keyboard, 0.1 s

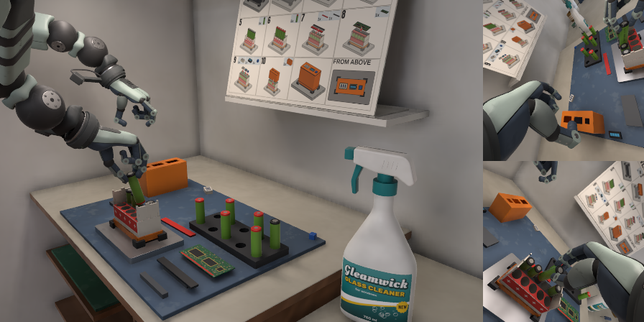R -216 238 739, 20 97 17, 76 -26 60, 11, tips 13 28 104, 20 51 106, 5 51 105, -8 36 47. L -256 193 966, 0 100 0, -98 0 17, 31, tips 12 -9 91, 13 -70 92, 5 -37 62, -8 -34 55. Base. Camera 378, -1 28 96, 100 2 0

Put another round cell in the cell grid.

R> d1 f4 x11
